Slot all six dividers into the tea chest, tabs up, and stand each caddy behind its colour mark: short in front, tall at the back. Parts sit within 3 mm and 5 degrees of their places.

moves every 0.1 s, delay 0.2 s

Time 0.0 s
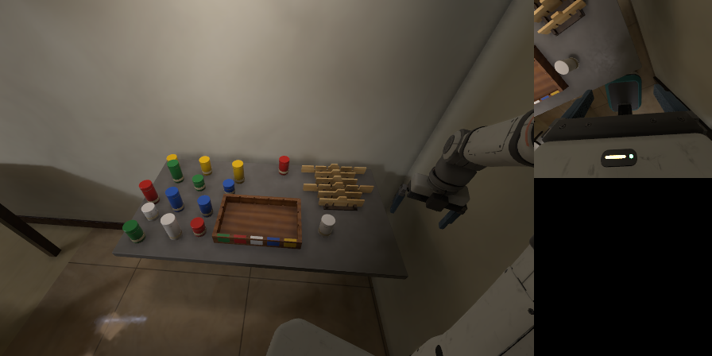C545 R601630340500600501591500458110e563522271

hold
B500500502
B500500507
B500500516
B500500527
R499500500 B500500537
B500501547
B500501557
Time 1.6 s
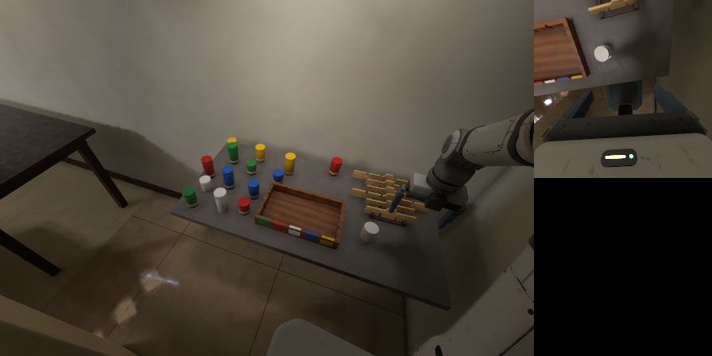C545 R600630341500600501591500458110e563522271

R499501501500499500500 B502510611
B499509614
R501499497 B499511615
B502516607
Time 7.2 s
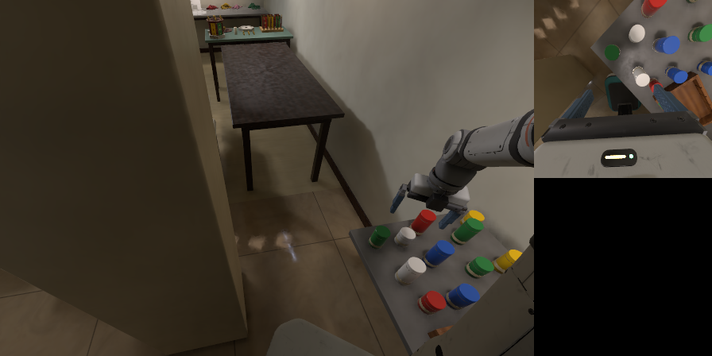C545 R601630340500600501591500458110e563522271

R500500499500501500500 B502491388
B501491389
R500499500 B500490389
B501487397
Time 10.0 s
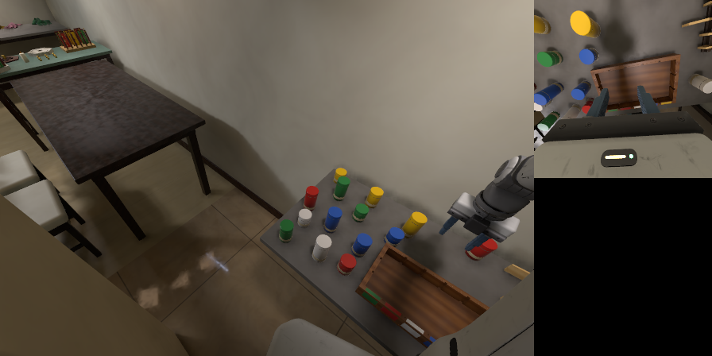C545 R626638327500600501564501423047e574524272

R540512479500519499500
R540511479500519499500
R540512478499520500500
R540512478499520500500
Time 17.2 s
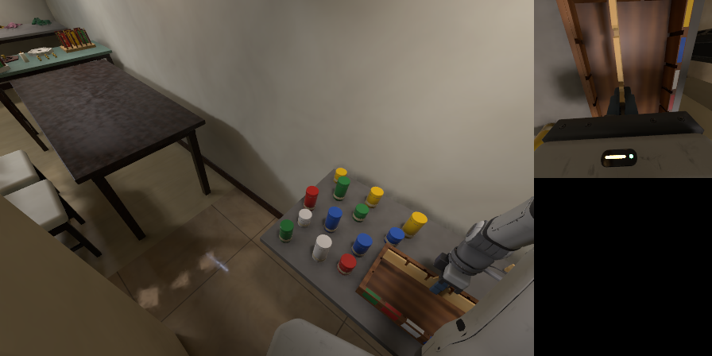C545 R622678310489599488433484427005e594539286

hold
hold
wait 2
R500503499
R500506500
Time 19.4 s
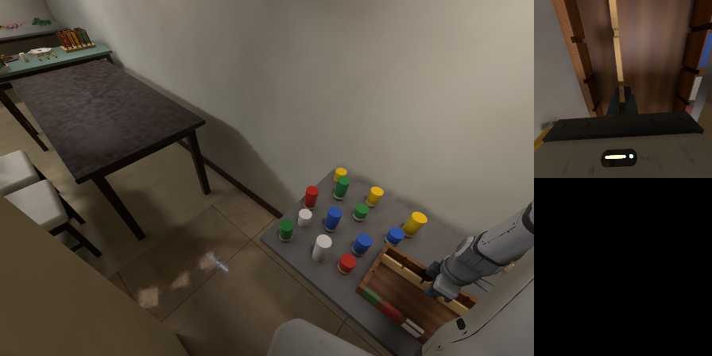C545 R622685311501600500432500427005e595540287

R500513500
R500509500
R500505500
R500502500500500499517
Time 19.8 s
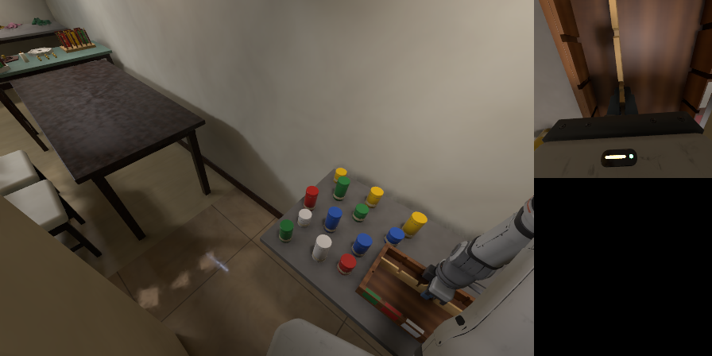C545 R622690311501600500432500427005e598544290

R500501500
hold
hold
hold
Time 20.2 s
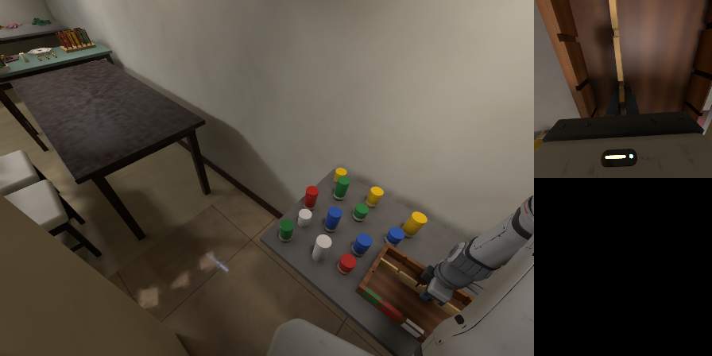C545 R622691311501600500432501427012e599545291

hold
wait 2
R500494500
R500486500
R500474499
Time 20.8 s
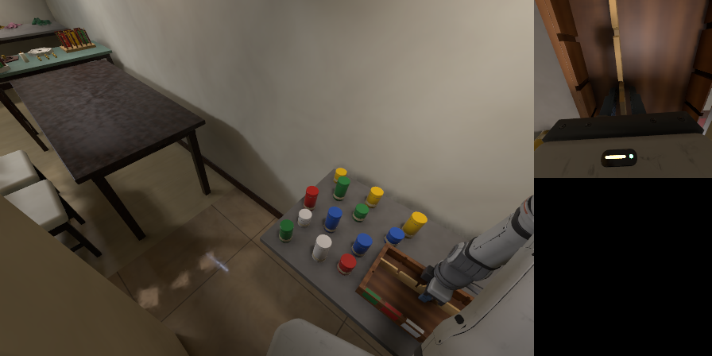C545 R622691311501600500432501427022e599545291

R501466499
R510464499
R521468499
R536475499
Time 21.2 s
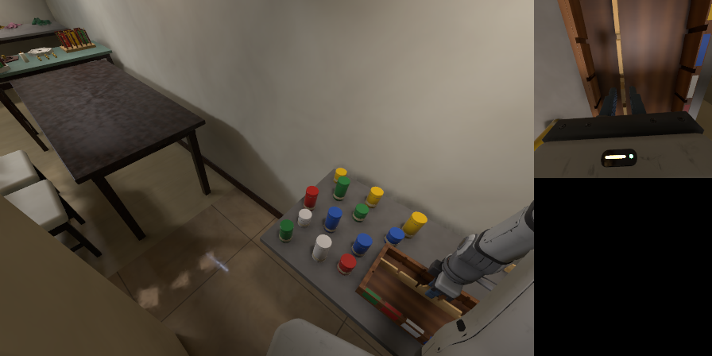C545 R623680311502600500432501427022e594538285

R548481499
R554487498500499500500
R556490498
R556492498500499500500
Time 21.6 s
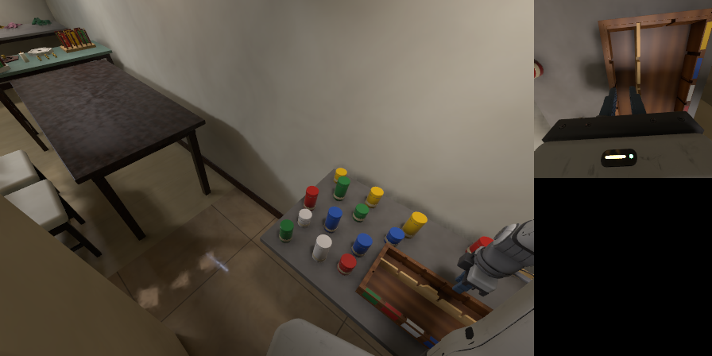C545 R639670311501600500432501427022e594535279

R557494498
R557496497
R557496497
R556496498500499500500
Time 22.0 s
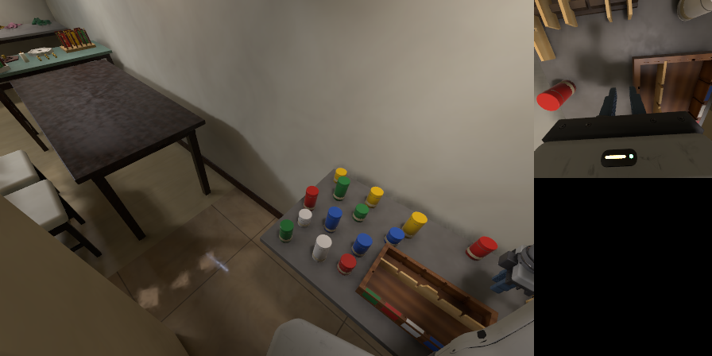C545 R663667310501600500433501426022e604541277

R556497498
R557499498
R557500497
R557501498500499499500
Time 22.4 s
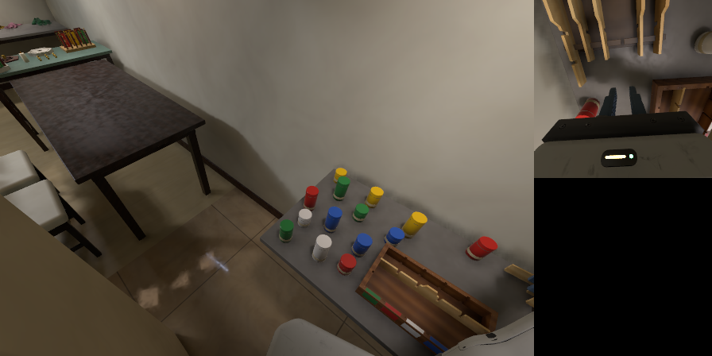C545 R686665309500600500434500425022e616551276

R557502498
R557505498
R555508498
R547514499
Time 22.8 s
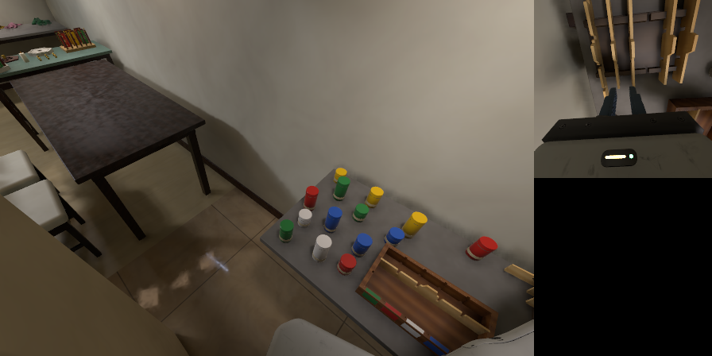C545 R710666308500600500434500424022e629568276

R536518499501499499500
R521517500
R509514500
R502508500
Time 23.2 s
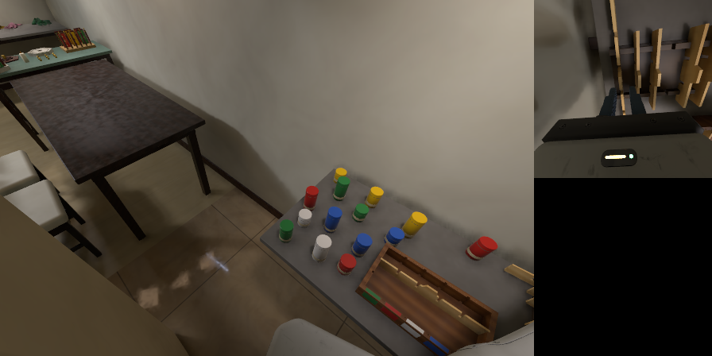C545 R727672307500600501435500424022e640594276

R500504500
R501501500
hold
hold
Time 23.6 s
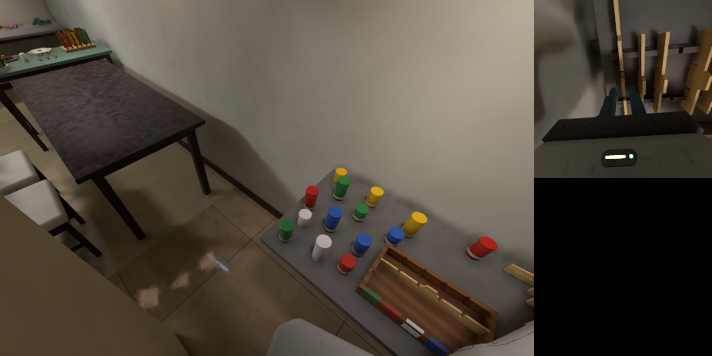C545 R728675307501600501435501424022e641601276

hold
R499505500
R499513500
R499525500
R500532500
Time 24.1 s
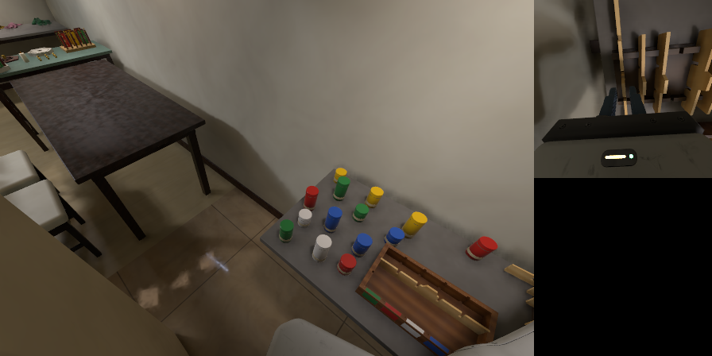C545 R729676307501600501435501424022e642601276

R500529500
R500520500500500500491
R500510500
R500506500
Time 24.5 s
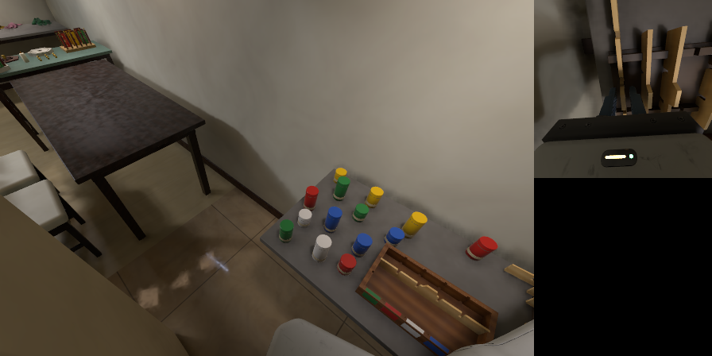C545 R728688307501600501435501424022e642608276

R500502500
hold
hold
R500499500500500500487
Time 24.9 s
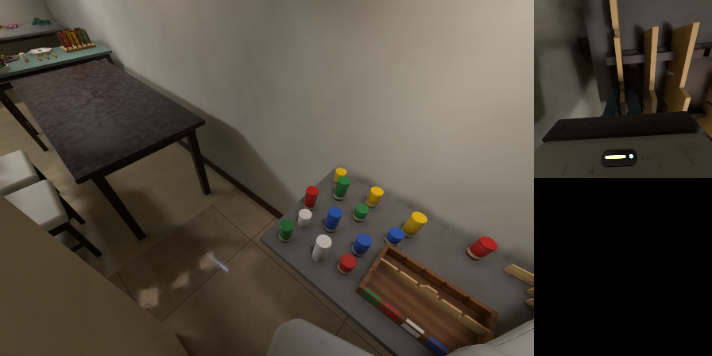C545 R728691307501600501435501424013e642611277

hold
R500500500
hold
R500499500
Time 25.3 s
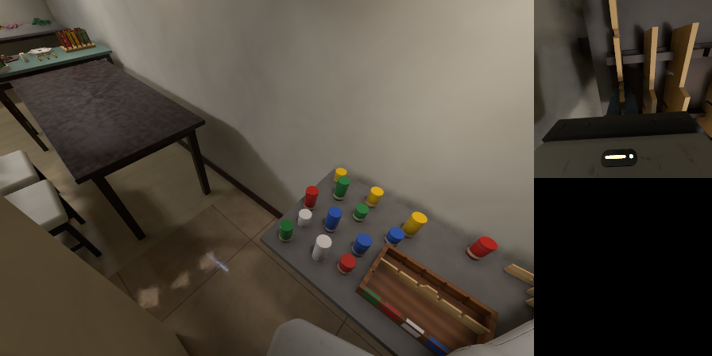C545 R728691307501600501435501424005e642611277

R500495500
R500488500
R500479500
R500473500
R500475500
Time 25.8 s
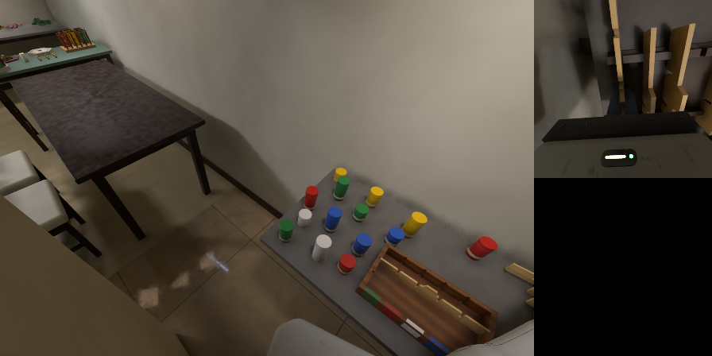C545 R728688307501600501435501424005e642609277

R499483500
R499492500
hold
hold
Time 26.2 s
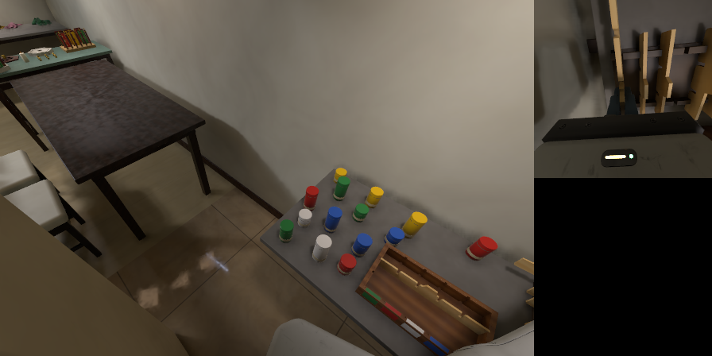C545 R728679307501600501435501424005e642603276

hold
R498494499
R494488499
R481482499499501500500
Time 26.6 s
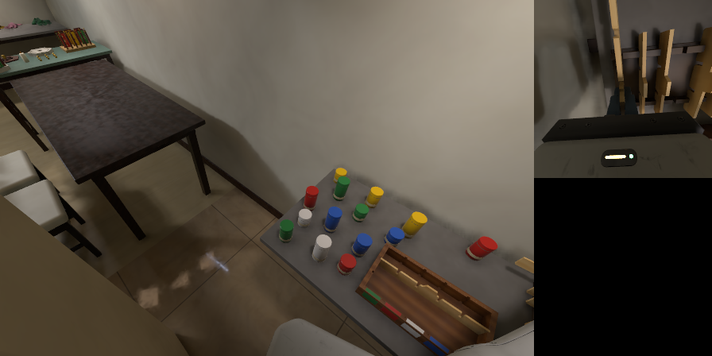C545 R728679307501600501435501424005e642602276

R466482498498501501500
R452483497
R444487496498500502500
R440491496498500503500
